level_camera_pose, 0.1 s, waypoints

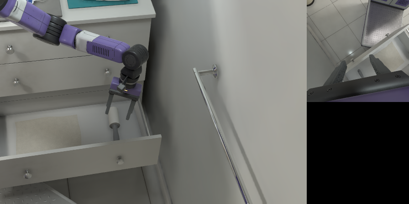R -13 1386 1108, -19 96 -21, -98 -16 15, 70. Camera 2180, 7 76 64, 100 -9 0
R497846527481596479402484515070

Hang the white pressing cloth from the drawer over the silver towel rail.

R493863538481596479403484516070
